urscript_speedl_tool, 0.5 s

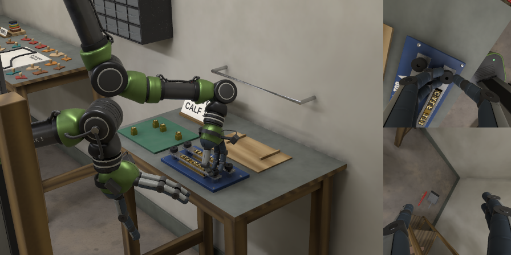R -99 659 1032, 67 74 -8, 74 -67 -9, 126, tips 0 -75 146, 12 74 147, -12 74 147. L 32 840 1557, 3 100 1, -54 3 -84, 16, tips 0 18 144, 12 -14 146, -12 -15 145. Base. Camera 888, -2 41 91, 100 4 0

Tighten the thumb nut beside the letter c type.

speedl(in_tool([0.000, 0.000, 0.000, 0.00, 0.00, 0.00]), a=5) # right
rq_move(0) # right
set_thumb([0.000, 0.000, 0.000]) # right
set_index([0.000, 0.000, 0.000]) # right
set_middle([0.000, 0.000, 0.000]) # right
speedl(in_tool([-0.001, 0.001, 0.001, 0.05, 0.05, 2.15]), a=5) # left
rq_move(253) # left
set_thumb([0.000, 0.000, 0.000]) # left
set_index([0.000, 0.000, 0.000]) # left
set_middle([0.000, 0.002, -0.002]) # left
set_base([0.000, 0.000, 0.000])
